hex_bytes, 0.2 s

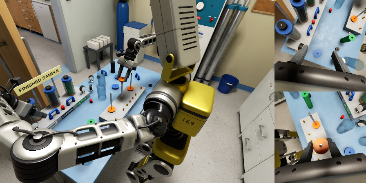R -51 504 691, -29 88 -37, -79 0 61, 43. L -391 493 389, 15 88 45, 95 0 -31, 72. Base. Camera 717, 5 66 75, 100 -8 0

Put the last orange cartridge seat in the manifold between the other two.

7E67FB82F800800800B3E800800800800800800587800800800
